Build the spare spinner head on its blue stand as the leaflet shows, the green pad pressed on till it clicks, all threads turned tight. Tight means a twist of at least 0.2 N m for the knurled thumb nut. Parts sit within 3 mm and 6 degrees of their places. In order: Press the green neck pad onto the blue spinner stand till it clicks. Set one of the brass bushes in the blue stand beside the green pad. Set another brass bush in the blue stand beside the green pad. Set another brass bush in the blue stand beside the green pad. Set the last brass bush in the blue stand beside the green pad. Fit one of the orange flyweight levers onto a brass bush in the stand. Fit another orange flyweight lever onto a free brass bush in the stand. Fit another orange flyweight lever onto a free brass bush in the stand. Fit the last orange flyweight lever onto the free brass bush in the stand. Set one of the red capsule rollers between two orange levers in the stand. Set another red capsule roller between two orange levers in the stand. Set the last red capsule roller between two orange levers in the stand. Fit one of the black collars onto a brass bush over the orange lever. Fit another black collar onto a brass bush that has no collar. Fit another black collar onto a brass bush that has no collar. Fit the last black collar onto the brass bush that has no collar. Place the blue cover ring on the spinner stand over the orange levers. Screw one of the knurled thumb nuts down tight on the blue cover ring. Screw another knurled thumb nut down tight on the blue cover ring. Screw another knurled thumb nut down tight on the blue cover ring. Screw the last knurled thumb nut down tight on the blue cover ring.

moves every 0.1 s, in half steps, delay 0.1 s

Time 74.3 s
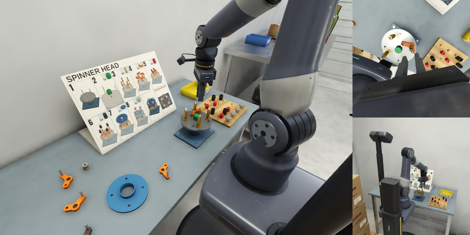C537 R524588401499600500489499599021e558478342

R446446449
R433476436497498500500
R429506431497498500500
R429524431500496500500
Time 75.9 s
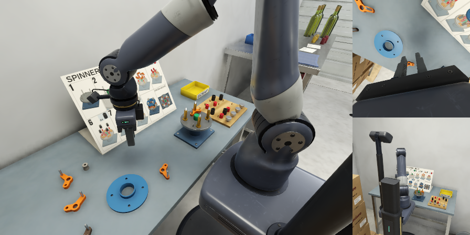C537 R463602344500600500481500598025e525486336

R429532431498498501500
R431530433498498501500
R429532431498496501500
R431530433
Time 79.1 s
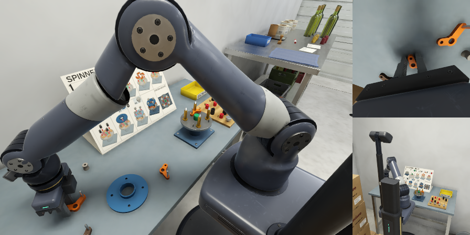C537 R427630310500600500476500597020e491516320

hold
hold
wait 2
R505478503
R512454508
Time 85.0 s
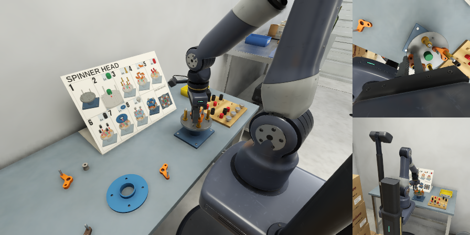C537 R519606380501600500490500600015e552479344

R501516502
hold
hold
hold
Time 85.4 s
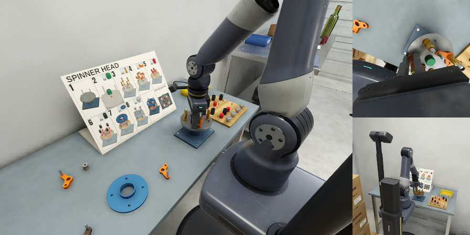C537 R519609380500600500490500600015e550480346

hold
R500502500501500502510
R500502500501500502506
hold
hold
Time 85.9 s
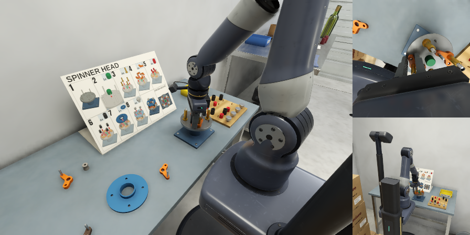C537 R519609380499600500490500600021e550480346

R500486497499498498500
R496464493499496498500
R482462476500480500504
R460480450500456500500
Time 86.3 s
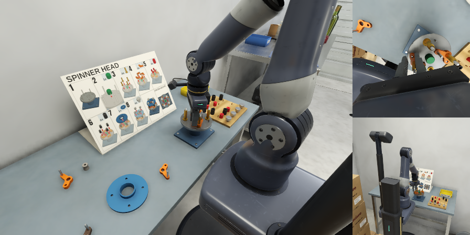C537 R517604377500600500483500599025e554479341

R445500429500440500500
R439514421498432501500
R440522420498430501500
R442528421498432501500
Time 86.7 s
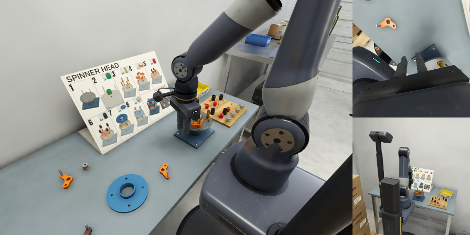C537 R505606362500600500440500580025e549479339

R443534425498432501500
R453540438498440501500
R467542455498454501500
R481542474498468501500
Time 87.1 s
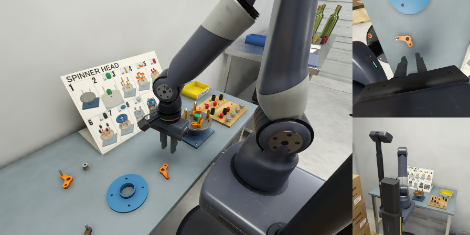C537 R494614348500600500412500547025e536482338

R491530489500482500500
R499512498
R502502499
R503500500
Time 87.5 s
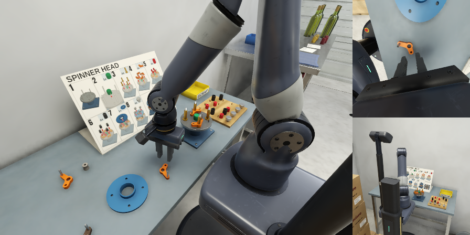C537 R493618347501600500408500540025e531484339

hold
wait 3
R503498500
hold
hold
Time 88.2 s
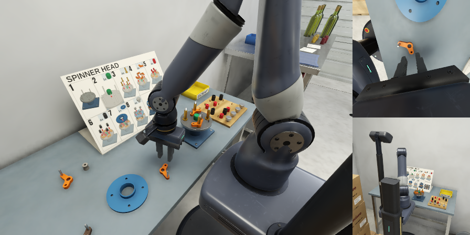C537 R493618347500600500408500540025e531484339

R501500502
R501504502
R501518502
R501534502
R501544502498498501500
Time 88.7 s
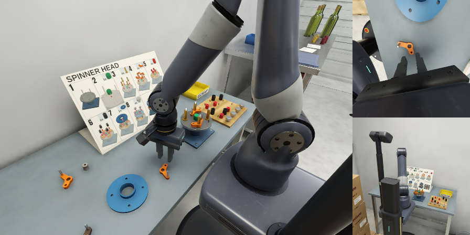C537 R493621347500600500408500540025e526486340

R500544500
R501534502
R501522502501500502500
R501512502
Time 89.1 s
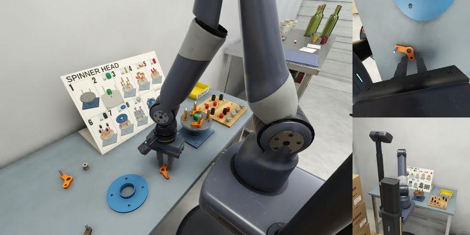C537 R493629347500600500408500539025e518490342

hold
hold
R500498500500500500475
hold
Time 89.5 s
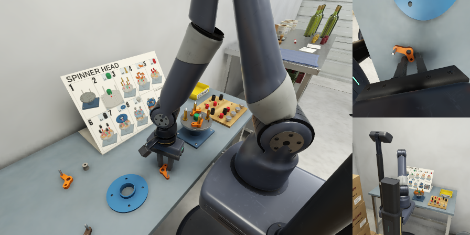C537 R493630347500600500408500539025e518491342

hold
R503500500
hold
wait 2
R503478503500498500500
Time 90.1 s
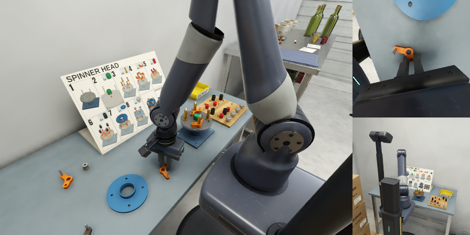C537 R493630347500600500408500539015e518491342

R505456509500494500500
R509438524500488500500
R515428540500482500500
R521430556500480500500
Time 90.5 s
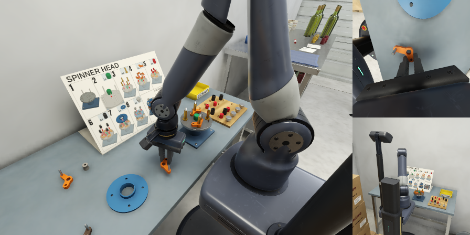C537 R495620350500600500406500533015e532484341

R527436569500480500500
R527444576500480500500
R529448581502478499500
R529454581502478499500
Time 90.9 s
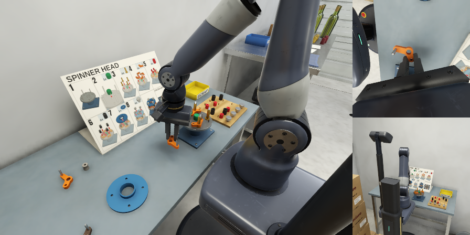C537 R500607365499600499402499518015e546480342

R530454582502478499500
R530456582502480499500
R530458582502480499500
R526464575502482499500
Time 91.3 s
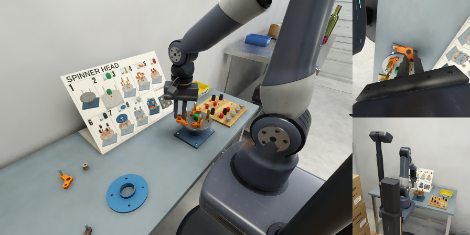C537 R507597383500600499400500502015e552479343

R523474564500484500500
R517494548500488500500
R512510529502494499500
R506510513502498499500
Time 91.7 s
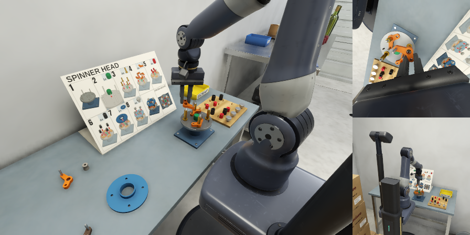C537 R511593395500600499400500492015e552480346

hold
R500500500
hold
hold
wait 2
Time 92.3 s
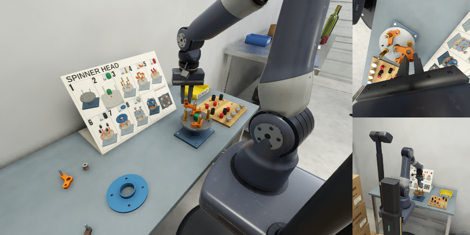C537 R511594396500600500400500491015e551480347

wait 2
R500512500492500499500
R500524500486500499500
R498524501489500499500
R500518500
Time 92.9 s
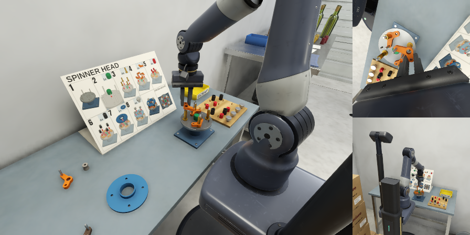C537 R511598396501600493400500491015e548481352

R500512500
R500506503
R503502500
R504502499
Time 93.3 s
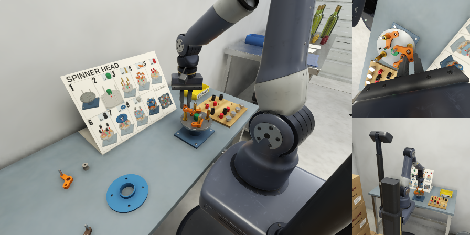C537 R511600396501600492400500491015e547482353

R503504497
R499502498503500500500
hold
hold
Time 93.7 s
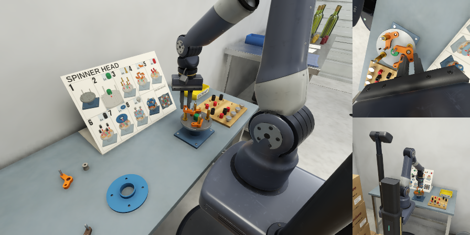C537 R511600396501600493400500491015e547482352

hold
R500522500503500500500
R500544500506500500500
R503546500506500500500
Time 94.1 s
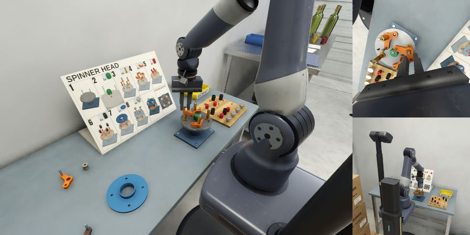C537 R511605396501600495400500491015e545483355

R501532502
R502518499
hold
hold
